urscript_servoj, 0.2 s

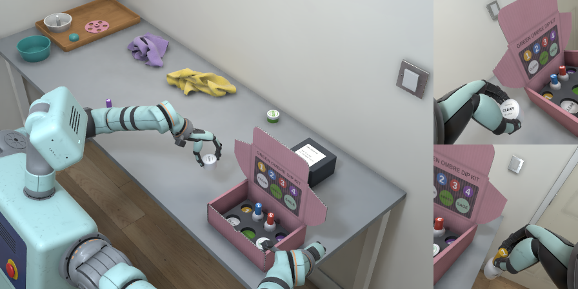R joints 19 97 -16 107 84 -30 57, 556 -408 879, 24 34 -91, 97 -18 18, 12, tips 12 25 105, 18 50 106, 3 49 105. L joints 75 36 -42 102 74 -96 91, 589 6 908, 0 -29 -96, -98 17 -5, 36, tips 13 -14 104, 18 -62 105, 4 -63 105. Torso joints 151. Base. Camera -209 -943 2070, 49 56 -67, 75 -66 0
servoj([0.3338, 1.6986, -0.2707, 1.8736, 1.4619, -0.5304, 0.9966]) # right
rq_move(218) # right
set_thumb([0.012, 0.025, 0.105]) # right
set_index([0.018, 0.050, 0.106]) # right
set_middle([0.003, 0.049, 0.105]) # right
servoj([1.3076, 0.6253, -0.7271, 1.7853, 1.2856, -1.6708, 1.5895]) # left
rq_move(141) # left
set_thumb([0.013, -0.014, 0.104]) # left
set_index([0.018, -0.062, 0.105]) # left
set_middle([0.004, -0.063, 0.105]) # left
set_torso([0.151])
set_base([0.000, 0.000, 0.0000])

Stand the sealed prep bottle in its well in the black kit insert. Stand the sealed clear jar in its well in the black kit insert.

servoj([0.3328, 1.6995, -0.2700, 1.8741, 1.4626, -0.5288, 0.9959]) # right
rq_move(255) # right
set_thumb([0.014, 0.042, 0.099]) # right
set_index([0.017, 0.038, 0.101]) # right
set_middle([0.004, 0.045, 0.103]) # right
servoj([1.3910, 0.5035, -0.7652, 1.6575, 1.3195, -1.6431, 1.4959]) # left
rq_move(187) # left
set_thumb([0.014, -0.031, 0.101]) # left
set_index([0.017, -0.052, 0.103]) # left
set_middle([0.004, -0.058, 0.104]) # left
set_base([0.000, 0.000, -0.0001])
